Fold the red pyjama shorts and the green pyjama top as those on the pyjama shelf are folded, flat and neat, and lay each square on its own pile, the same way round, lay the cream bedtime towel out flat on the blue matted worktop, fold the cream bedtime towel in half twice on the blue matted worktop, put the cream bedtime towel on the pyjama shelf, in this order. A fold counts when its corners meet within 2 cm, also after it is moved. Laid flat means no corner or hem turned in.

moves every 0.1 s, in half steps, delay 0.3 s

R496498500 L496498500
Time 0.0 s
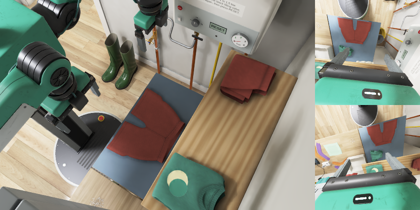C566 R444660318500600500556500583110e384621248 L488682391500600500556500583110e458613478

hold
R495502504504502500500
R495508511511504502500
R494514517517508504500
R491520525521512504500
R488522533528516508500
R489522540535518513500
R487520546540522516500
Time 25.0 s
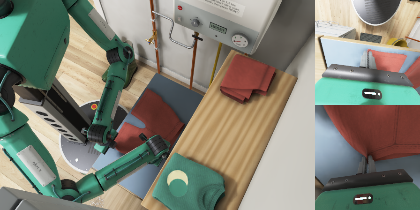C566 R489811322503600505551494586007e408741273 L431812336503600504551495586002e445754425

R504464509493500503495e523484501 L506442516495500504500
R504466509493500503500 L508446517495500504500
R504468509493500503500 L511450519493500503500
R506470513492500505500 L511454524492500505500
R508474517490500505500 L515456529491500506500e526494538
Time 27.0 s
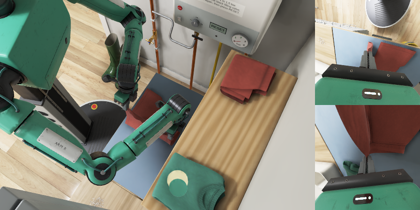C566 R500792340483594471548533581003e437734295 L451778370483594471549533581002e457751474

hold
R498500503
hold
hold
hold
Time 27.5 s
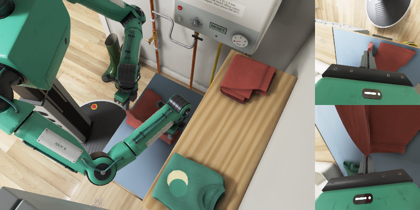C566 R500792340483594471548533581003e438734296 L451778369483594472548533581002e457751474

hold
hold
hold
hold
hold
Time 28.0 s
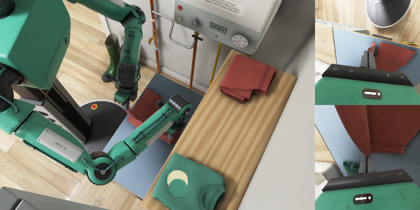C566 R500792340483594471548533581003e438734296 L451778369483594472548533581002e457751474

R506500513495500504500 L511500524493500503500
R513500525488500507500 L527504548487500509500
R517500532485500509500 L533508559486500510500
R516500534485500509500 L532510558485500509500e484484577
R515502529486500508500 L529512552486500508500
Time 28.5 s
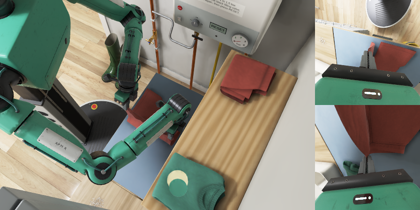C566 R500792340482594471548534581003e439734298 L452778371483594470548534580002e457751477

R511504524487500506500 L525514547487500509500
R510508521488500504500 L523518543488500507500
R512508522490498505500 L524522544490500505500
R512510522492498505500 L523528543492500505500
R510514521492500505500 L522532540492500505500
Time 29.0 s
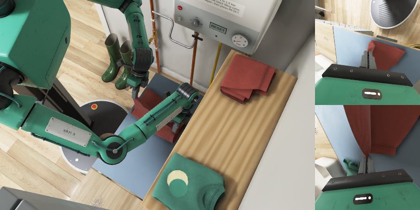C566 R505793349475588459545548575003e447732313 L461781385475587459545548575002e452748497

R508518517492500505500 L518536535491500506500
R508516514491500504500 L517538530492498505500
R505516510 L511538524495500504500
R504518509496500502500 L509538520496500502500
R501520506 L506542516
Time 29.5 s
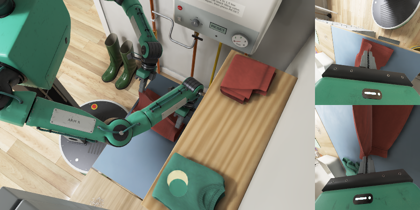C566 R509797355471583452542556571003e451730328 L467789397471582451543557570002e446746508

R503520507497498501500 L506544513497500501500
R501522503497498501500 L504546509
R499520502497500501500 L501544506497500501500
R497510501497500501500 L500528504499500502500
hold
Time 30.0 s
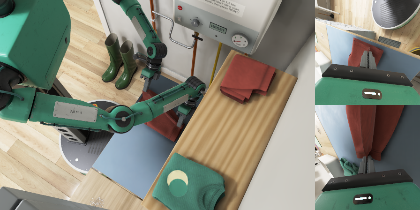C566 R511803357469580448541560569003e452729339 L471800402469580448541560568002e442747511

hold
R496498495
hold
hold
R495496497
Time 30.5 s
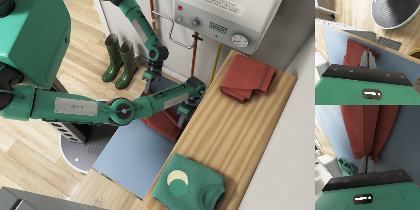C566 R511806358469579447540562568003e452729345 L471807403468579447540561568002e440748510

R494496494
R493496493 L497498498
hold
hold
hold
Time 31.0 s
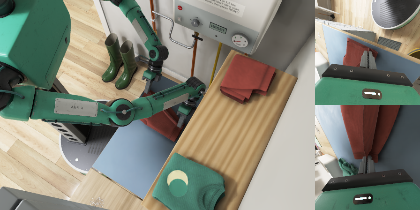C566 R511806358469579447540562568003e452729344 L471807403469579447541561568002e440748510

R497498501508500495510 L497498501507500497510
R497498501514500492517 L497498501513500491518
R497500498515500491500e497504453 L498498499516500489500
R499498502516500489500 L500498500516500489500
R501498506518500490500 L504498505518500490500
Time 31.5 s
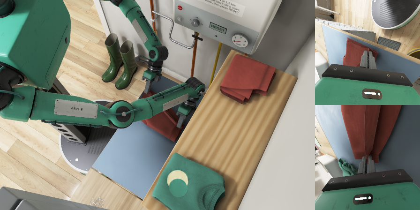C566 R511806358470581450542558570020e451731338 L471807403470581450541559570018e441748510

R504500512518500490500 L505500510518500490500
R508500517518500490500 L509500515516500489500
R510500521519500489503 L510500521519500489503
R513502525519500489500 L511500524519500489500
R513502525519500489500 L514500523519500489500
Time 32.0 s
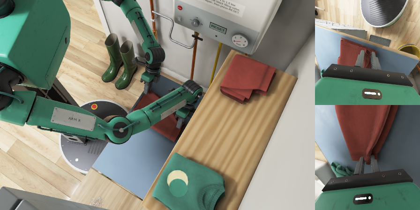C566 R511806359477590462546544577020e450732329 L472807404477590462546544577020e444747508

R510502521518500490500 L514502523519500489500
R510498518516500489503 L510498521518500490503
R509482515520500487500 L510482518520502487500
R504464512524500485504 L509462515523502486504
R503442507526502486500 L506438513524500485500
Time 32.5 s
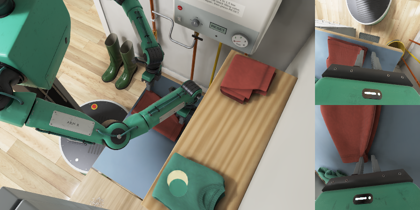C566 R515807365486597478549526583023e448734325 L476808411487597478549526583023e447745508

R501432506523502486500 L507426512523500486500
R501450503515500491500 L503448507515500491500
R499482502
hold
hold
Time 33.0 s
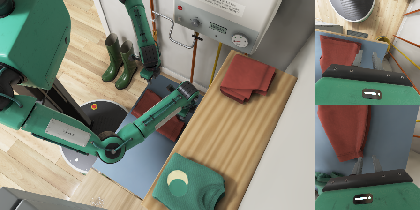C566 R517795369500600499552501586031e443736312 L479795415500600499551501586030e453741505

hold
hold
L495498497
L496498495
hold
